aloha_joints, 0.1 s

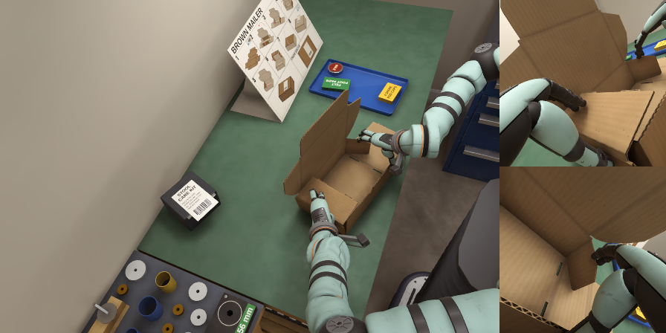R joints 50 40 -73 115 57 -123 143, 423 -130 60, 7 -8 -99, 93 -34 10, 81, tips 11 -27 93, 16 105 93, 3 106 94. L joints 70 59 -104 103 104 19 -14, 464 99 82, 11 -52 -85, -73 54 -42, 71, tips 11 3 105, 17 -79 107, 4 -82 106. Torso joints 337. Base. Camera 247 565 996, 41 -43 -81, -83 -54 -13
[1.216, 1.024, -1.809, 1.790, 1.810, 0.326, -0.241, 0.88, 0.011, 0.003, 0.105, 0.017, -0.079, 0.107, 0.004, -0.082, 0.106, 0.878, 0.690, -1.279, 2.015, 1.003, -2.143, 2.500, 1.00, 0.011, -0.027, 0.093, 0.016, 0.105, 0.093, 0.003, 0.106, 0.094, 0.337, 0.000, 0.000, 0.000]

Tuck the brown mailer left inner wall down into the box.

[1.368, 0.953, -1.921, 1.766, 1.993, 0.212, -0.271, 0.79, 0.013, -0.007, 0.107, 0.017, -0.080, 0.107, 0.004, -0.079, 0.106, 0.879, 0.689, -1.281, 1.994, 1.003, -2.110, 2.480, 1.00, 0.012, -0.024, 0.094, 0.017, 0.100, 0.096, 0.004, 0.104, 0.096, 0.336, 0.000, 0.000, 0.000]
